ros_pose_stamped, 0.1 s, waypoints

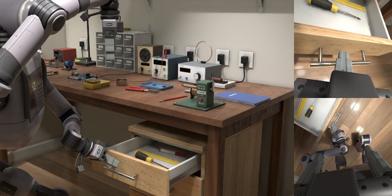R 400 53 500, 0 0 -100, 0 -100 0, 94. L 403 124 60, 76 26 -60, 50 -82 28, 0. Camera 445 -1289 668, 6 97 -24, 100 -6 0
right_pose: {position: {x: 0.3997, y: 0.0535, z: 0.4999}, orientation: {x: -1.000, y: 0.000, z: 0.000, w: 0.000}}
right_gripper: {position: 0.0940}
left_pose: {position: {x: 0.4026, y: 0.1245, z: 0.0605}, orientation: {x: 0.841, y: 0.301, z: 0.449, w: 0.008}}
left_gripper: {position: 0.0000}

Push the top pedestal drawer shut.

left_pose: {position: {x: 0.4163, y: 0.1376, z: 0.0613}, orientation: {x: 0.842, y: 0.301, z: 0.447, w: 0.009}}
